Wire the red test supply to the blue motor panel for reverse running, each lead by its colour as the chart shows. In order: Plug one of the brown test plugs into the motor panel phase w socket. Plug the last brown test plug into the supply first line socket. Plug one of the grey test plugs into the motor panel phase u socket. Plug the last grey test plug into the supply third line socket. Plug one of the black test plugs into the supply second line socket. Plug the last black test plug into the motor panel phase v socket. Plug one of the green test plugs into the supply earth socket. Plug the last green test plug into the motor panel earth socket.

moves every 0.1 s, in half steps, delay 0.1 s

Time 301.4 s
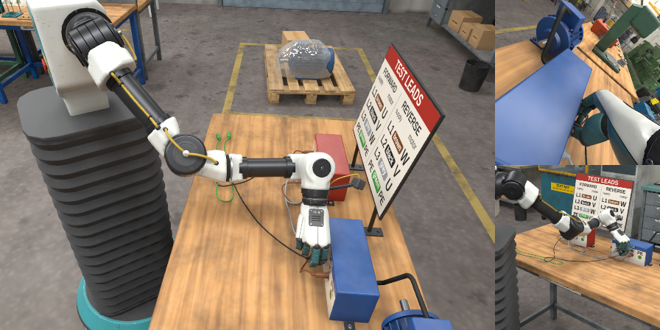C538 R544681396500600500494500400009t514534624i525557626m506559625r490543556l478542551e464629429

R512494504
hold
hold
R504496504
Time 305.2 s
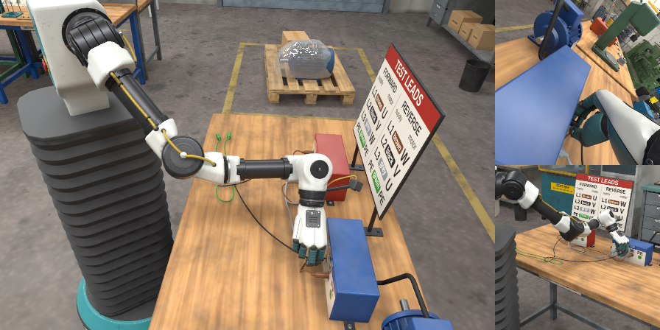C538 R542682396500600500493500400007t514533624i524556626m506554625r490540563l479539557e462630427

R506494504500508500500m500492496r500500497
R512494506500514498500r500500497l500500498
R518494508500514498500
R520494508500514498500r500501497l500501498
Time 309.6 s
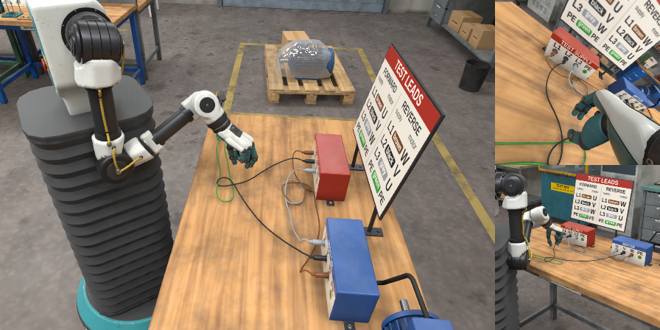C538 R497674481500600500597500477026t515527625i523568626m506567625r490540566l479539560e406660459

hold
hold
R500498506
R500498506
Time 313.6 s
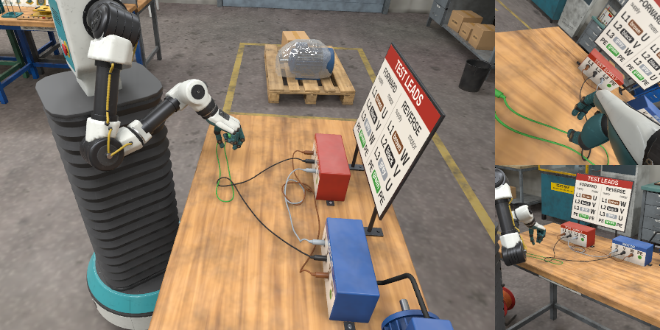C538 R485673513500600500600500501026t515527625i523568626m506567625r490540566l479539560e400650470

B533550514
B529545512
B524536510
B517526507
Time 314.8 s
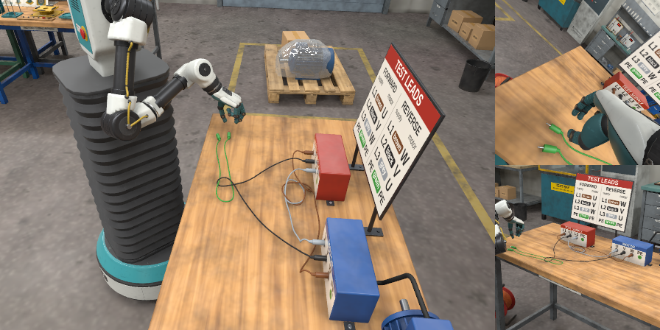C538 R485673547500600500600500506026t515527625i523568626m506567625r490540566l479539560e402650497

hold
hold
R498510504
R496522508
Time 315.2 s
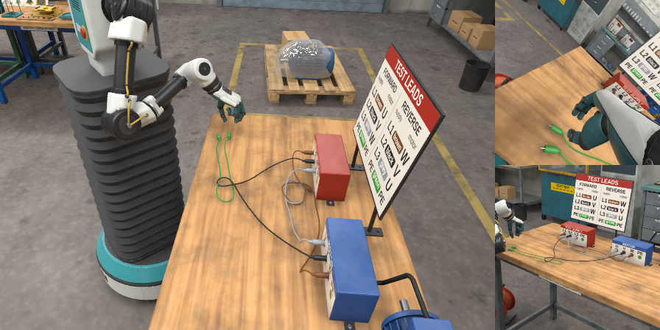C538 R485674547500600500600500506026t515527625i523568626m506567625r490540566l479539560e402649497

R494540510500502500500
R494552510500504500500
R494560510
R494556508
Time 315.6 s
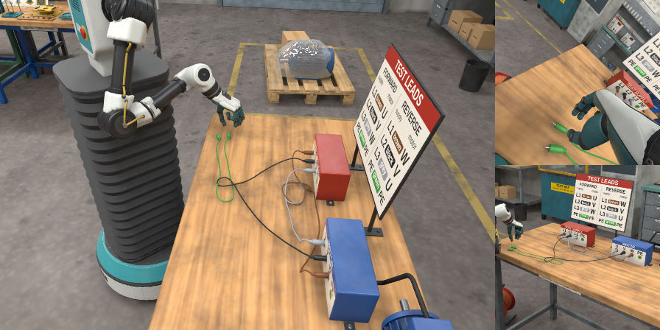C538 R484681548499600500600501505026t515527625i523568626m506567625r490540566l479539560e396651503

R496548504
R498538502
R500526504
R500514504
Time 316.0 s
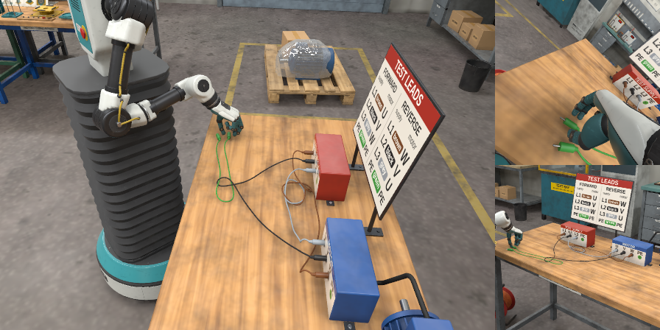C538 R484691549499600500600501505026t515527625i523568626m506567625r490540566l479539560e392651504

hold
R500500502
R500500502i501500500
hold
hold
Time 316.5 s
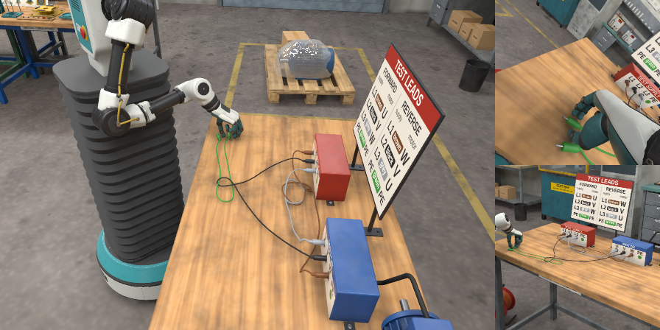C538 R484692549500600500600500504026t515527625i524567626m507567625r490540566l479539560e392651505

Rt500505500i500494500m500495500
hold
Rt500505500i500494500m500494500
Rt500505500i500493500m500494500
Rt500505500i500494500m500494500
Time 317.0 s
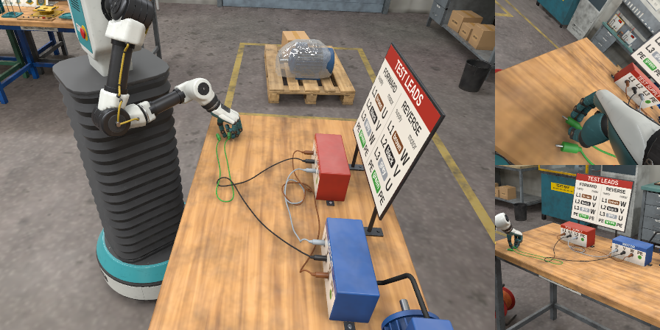C538 R484692549500600500600500504013t515532625i524560626m507560626r490540566l479539560e392651504

Rt500505500i499493500m500494500
Rt500504499i499497499m500498499
Rt501509497i499495498m499497498r500500498l500500498
R498502502498502500500t501514495i499494497m499495497r500500497
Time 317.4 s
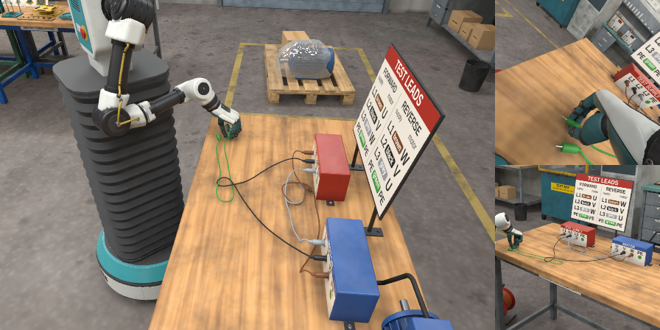C538 R484692549500600500600500504010t515533625i524558626m506558626r490540565l479539559e392651504

Rt501514495i499493497m499494497r500500497l501500497
R500492504t501514496i498491497m500493497r500500497
R500478504t501514496r500500497l501501497
R506454500500506500500r500500497
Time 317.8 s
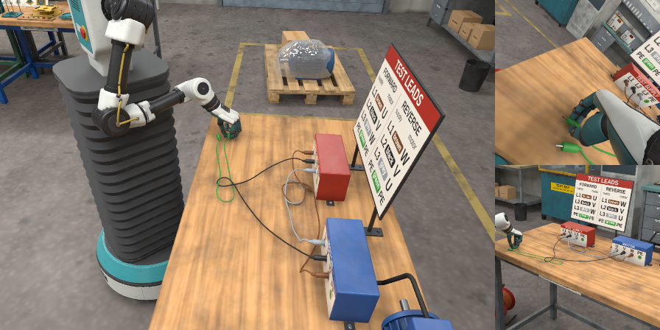C538 R484691549500600500600500504009t515534625i524557626m506558626r490540561l479539556e392651506

R514430492500516500500
R532430480500534500500r500501497l500500498
R552452466500556500500
R566478452500572500500
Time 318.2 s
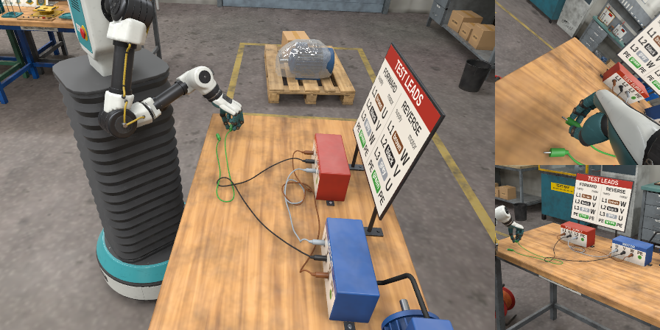C538 R489680545500600500599500484009t515534625i524557626m507558626r490541558l479540553e401653504

R572490444498580500500m499493497r499501498l500501498
R572492436498580502500
R572492430498580502500
R574490418498578500500i499492497r500502499l500501499
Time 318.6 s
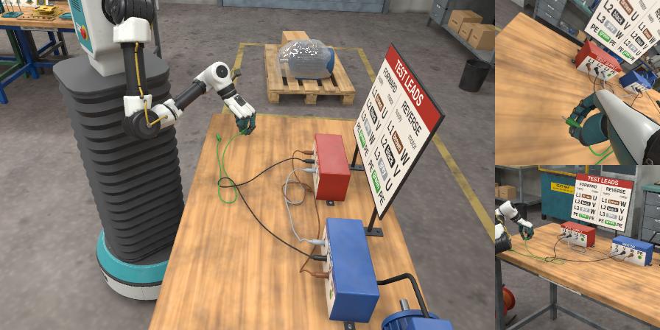C538 R502678533499600501579501438009t515534625i524557626m506558626r490542556l479541551e422651500

R574490410498576500500
R574488400498574500500
R572488390498570500500
R567488380498566500500
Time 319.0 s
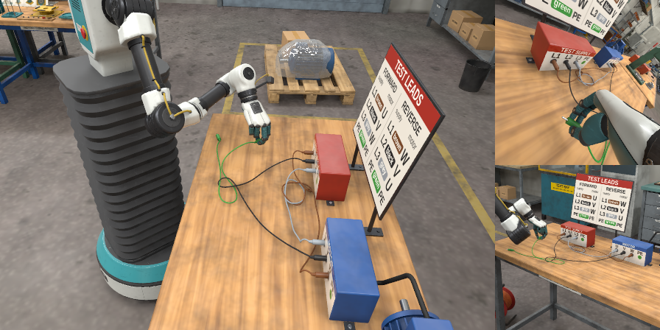C538 R516677515499600500542500409009t515534625i525557626m506558626r490543556l478542551e442638488

R563488370498560500500
R559488366500552500500
R555488360500544498500
R559494368500536498500
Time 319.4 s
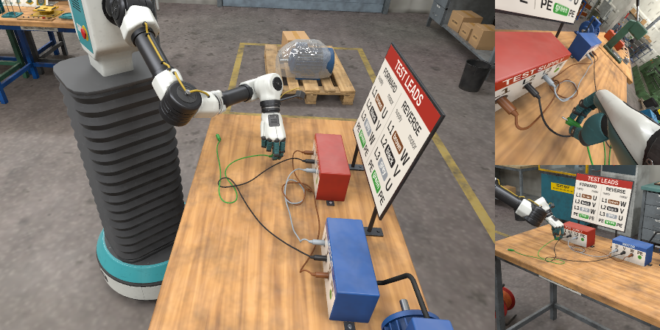C538 R527676490500600500508500400009t515534625i525557626m506558626r490543556l478542551e456614475

R566508386500528498500
R562524420500518500500
R548530458
R530524486498502500500
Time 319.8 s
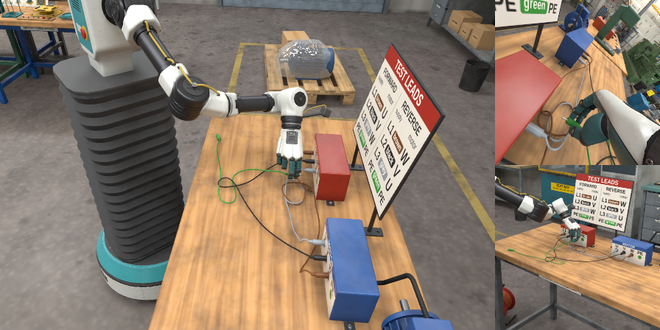C538 R539679472500600501494501400009t515534625i525557626m506558626r490543556l478542551e460620482

R512512502498500500500t503515495
hold
hold
hold
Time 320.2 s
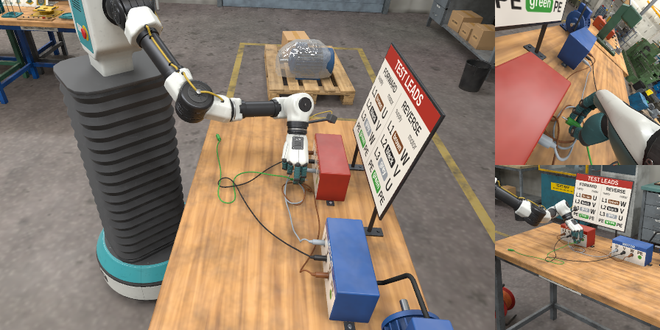C538 R541681472500600500493500400009t515534625i525557626m506558626r490543556l478542551e461624486

hold
hold
R498496504
hold
R496494504
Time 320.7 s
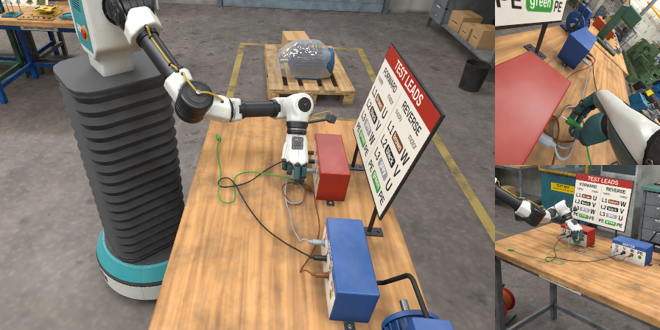C538 R541681472500600500494500400009t515534625i525557626m506558626r490543556l478542551e461624486

hold
hold
hold
R512496498500498498500
R524496494
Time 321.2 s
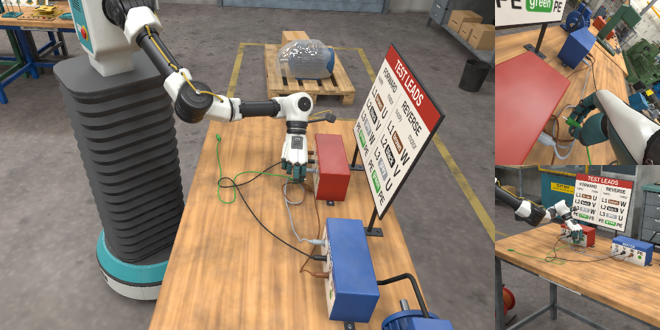C538 R540681472500600500494500400009t515534625i525557626m506558626r490543556l478542551e461624487

R530496494500498498500
R526496496
R520496500
R516496502
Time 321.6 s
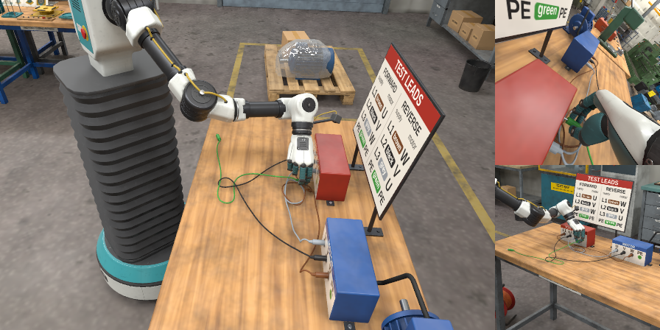C538 R546681471501600500495500400009t515534625i525557626m506558626r490543556l478542551e465626493

R512496502
R510496502
hold
hold
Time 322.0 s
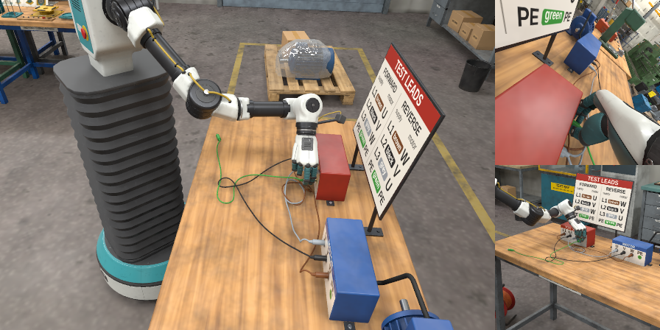C538 R549681471500600500495500400009t515534625i525557626m506558626r490543556l478542551e467626496

hold
R504496502
R508496502
R510494504
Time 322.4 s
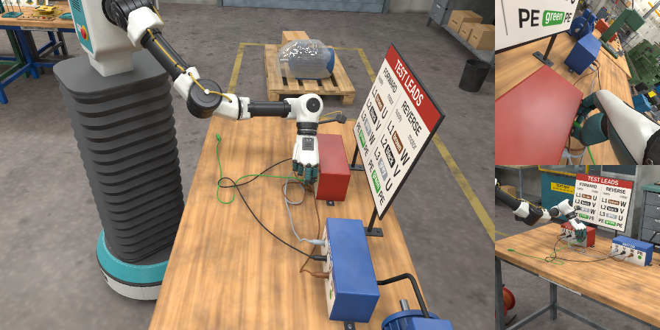C538 R549681471500600500495500400009t515534625i525557626m506558626r490543556l478542551e468627498

R510494504
hold
hold
hold
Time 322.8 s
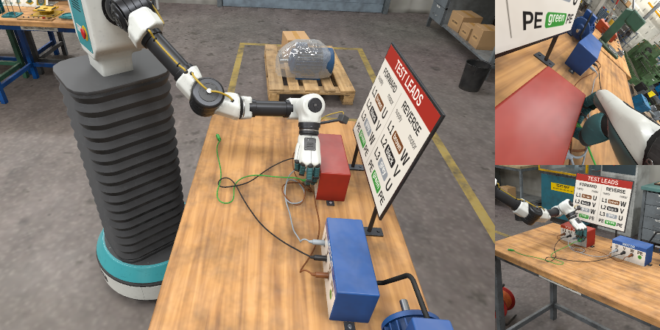C538 R550681471500600500494500400009t514534624i525557626m506558626r490543556l478542551e469627499

R500496502t502507498i499496499m500496499
R498496502500500500500t499500500i500499500m500499500
R492498502t500498500i500502500m500502500
R486500504500502500500t500497500i500504500m500504500
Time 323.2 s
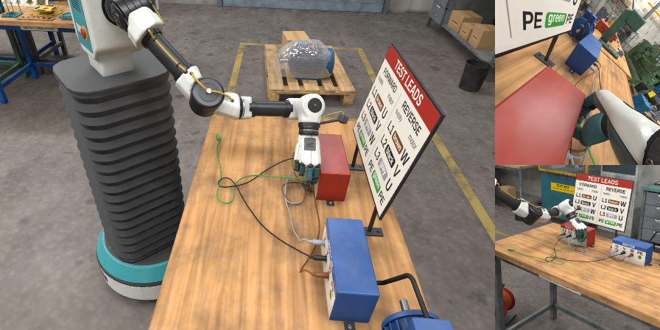C538 R550681471500600500495500400011t514532625i525558626m506558626r490543556l478542551e469627499

R480502504
R480502504500502500500m500502500
R486498502t500501500r500499502l500499501
Ri499500499m500500499r500498506l501498505
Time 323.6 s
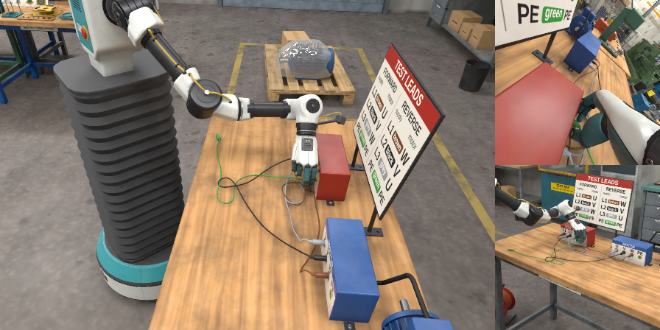C538 R547682471500600500493500400017t514530625i525562626m506562626r490543556l478542551e466627496

Rr500498504l500499504
Rt501501500r500497504l500499503
Rr500498504l501498503
hold
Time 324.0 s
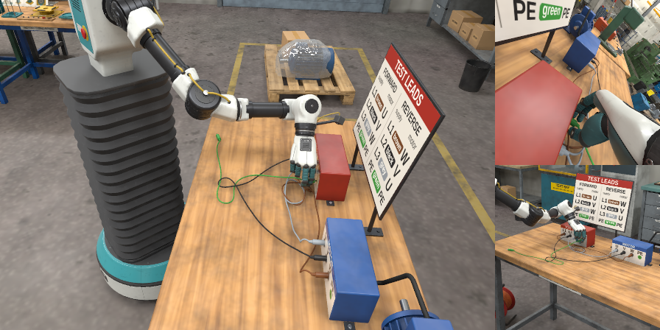C538 R547682471500600500493500400015t515532625i524561625m506562625r490540562l478540555e466627496

Rl501499502
R496494500r500501501
Rr500501501l500501501
Rr500501501
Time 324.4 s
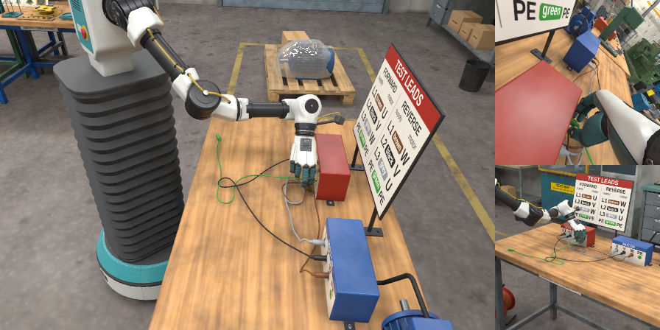C538 R547682471500600500493500400015t515532625i524561625m506562625r490540565l479538558e466627495

Rl500501501
Rr500500501
hold
Rt500506499i500496500m500495500
hold
Rt500503500i500496500m500495500
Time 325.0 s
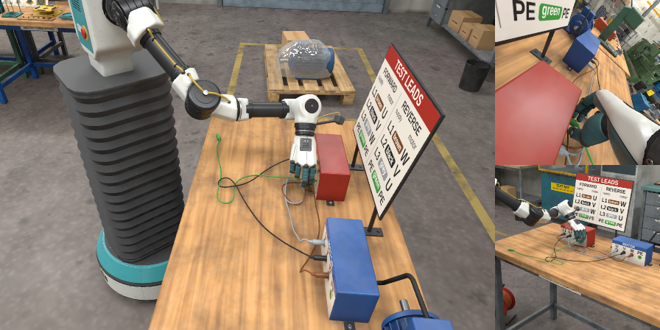C538 R547682471500600500493500400011t515534624i524560625m506559625r490540566l479539559e466627495

Rt500499500i500501500m500495500
Ri500501500m500497500
Rt501509498i499496499m500498499r500500499
Rt501517495i499492498m500496497r500500497l500500498
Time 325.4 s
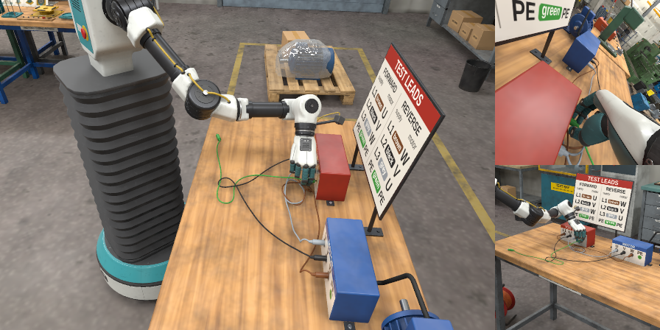C538 R547682471500600500493500400011t515532625i524560626m506555626r490540566l479539559e466627495

Rt502522493i498490497m500493496l501500497
R500496500500504500500i498490497m499491496r500500497
R506496502500508500500r500500497l501501498
R512494504500514500500i498489497r500500497l500500498
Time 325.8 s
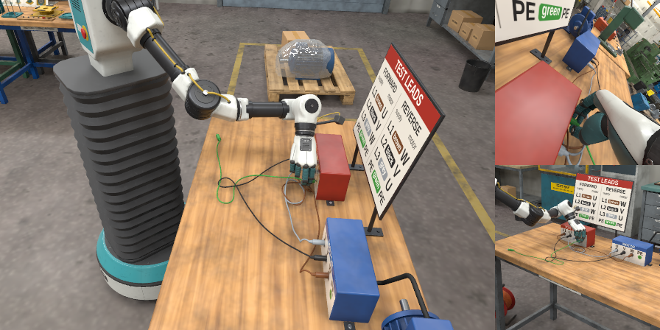C538 R547682471500600500492500400007t514535625i523558626m506556625r490540562l479539556e467627497

R518494506500514500500i498490496r500500497l500500498
R520494508500514498500
R522494508500512498500t505520493i499490496m500490495r500501497l500501498
R518494508500510498500
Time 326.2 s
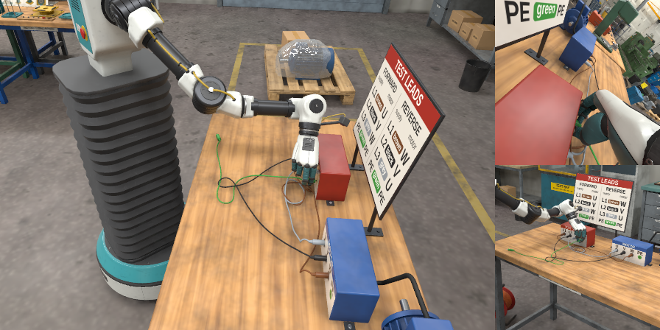C538 R549682471499600500483500401006t510536624i523558625m505557626r490540559l479540554e473626505

R518492508500508498500
R516492508r499501499l500501498
R514492506498504496500
hold
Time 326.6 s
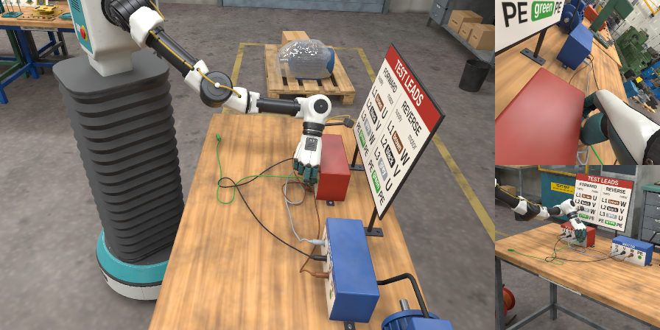C538 R550682472498600500478500403006t509536624i524558626m505557626r490541557l478541552e476625509

R514490504r500501499
R510490502500496496500
R504492502500490496500
R496494502500484496500
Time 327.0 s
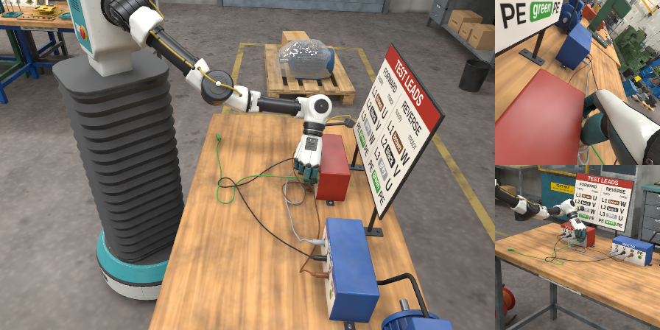C538 R550682471499600500477500403006t509536624i524558626m505557626r490542556l478541551e475625508

R490494502500482498500
R490494502500486500500
R492494502500492500500
hold
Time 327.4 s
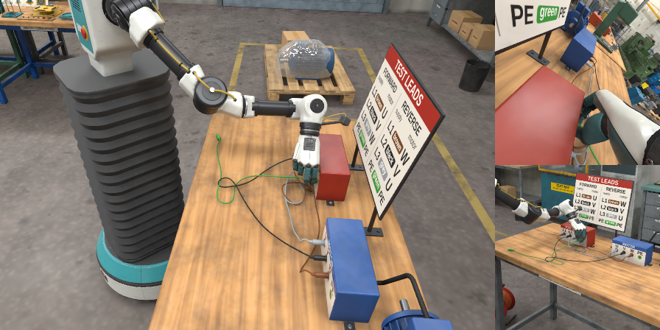C538 R549682471500600500487500401006t512536624i524558626m506556626r490542556l478541551e470627501

hold
hold
R494494502t505517494i498491497m500492496r500501500l500500501
R492492502t504507497i499498498m500499498r500499504l500500503
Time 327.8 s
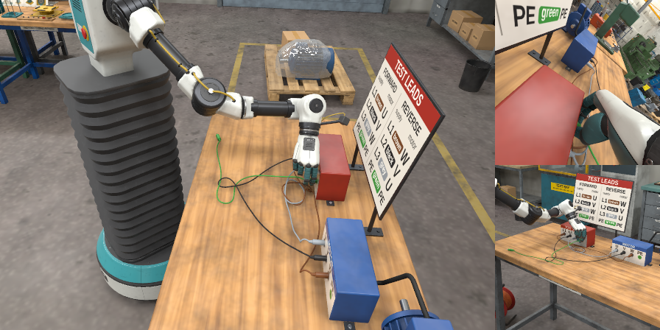C538 R549682472500600500487500401007t512536624i524558626m506556626r490542556l478541551e470627501

R488482502t503495499i500506499m500508499r500498508l501498507
R484468504500498500500t502491500i500508499m500510499r500499506l500498504
R478446522500490500500t501490500i500508500m500510500r500500503l500499502
R472440548500478500500t500494501i499504501m500505501r500500502l500500502
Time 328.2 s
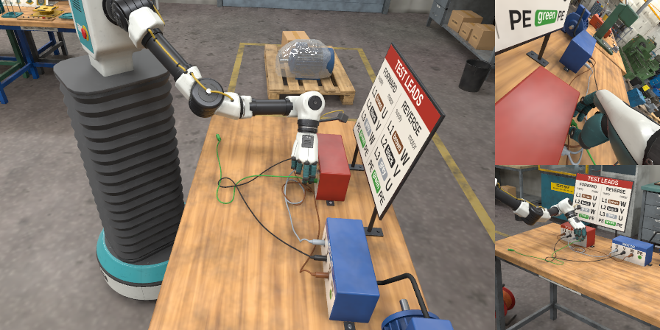C538 R547677473500600499489500401023t515528624i524567625m506566625r490541563l478539556e467626495

R470456588500458500500m500501501r500500502
R469480620502440502500r500500502
R461496636502428502500l501500501
R451500634502424502500t500501500
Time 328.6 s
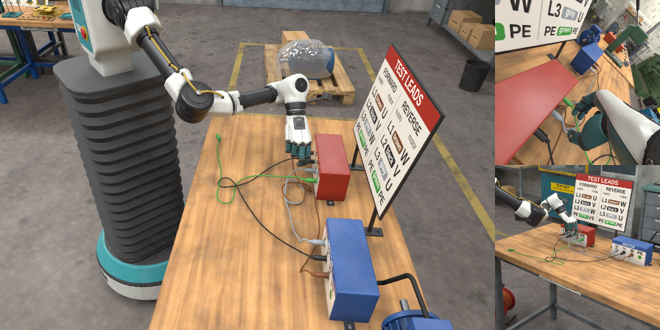C538 R541672492500600499522499403027t515526625i523568626m506568626r490541565l478539559e460625486

R441502628500420500500l500500501
R433502622502418500500
R427502618502418500500
R424500614502418502500
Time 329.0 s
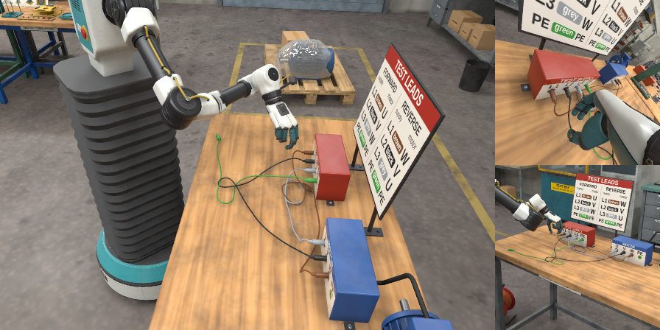C538 R530672514501600499567499426026t515526625i523568626m506568626r490541566l478539559e450627481

R420502612500416502500
R418502612500416500500
R414502610502416500500
R416500606502418500500
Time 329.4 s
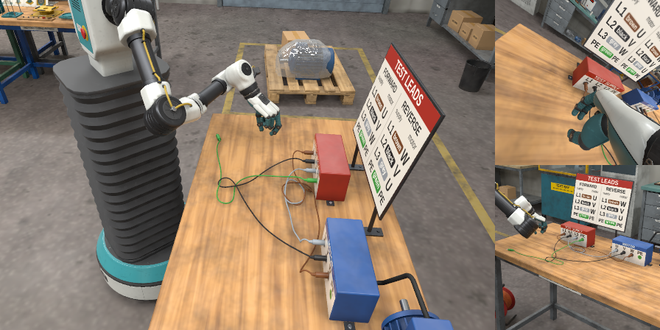C538 R515673534500600499595500470026t515527625i523568626m506567626r490541566l478539559e437635481

R416500600502420500500
R422500592502428500500
R438500572500444500500
R458500550500460500500
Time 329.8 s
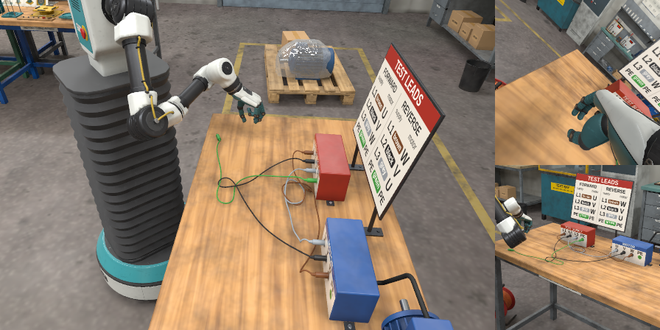C538 R500673550500600500599500516026t515527625i523568626m506567626r490541566l478539559e422645490

R480500528
hold
hold
hold
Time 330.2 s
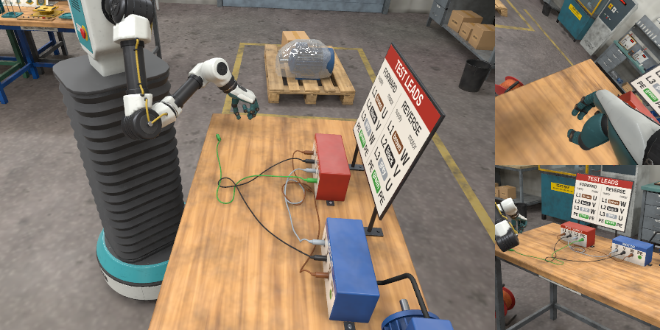C538 R498673553500600500597500524026t515527625i523568626m506567626r490541566l478539559e420647492

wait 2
R500498504500498500500
R500500506
hold
R500500506
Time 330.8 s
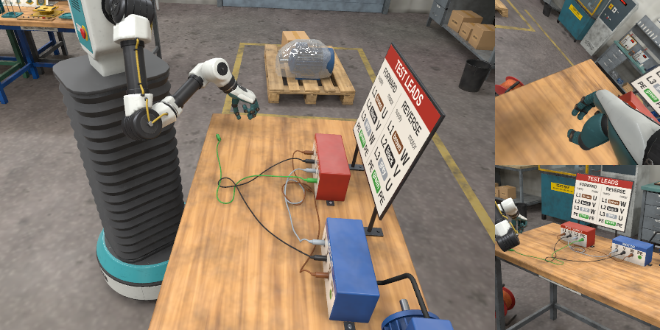C538 R498673553500600500597500525026t515527625i523568626m506567626r490541566l478539559e420647492

hold
hold
hold
B496500501
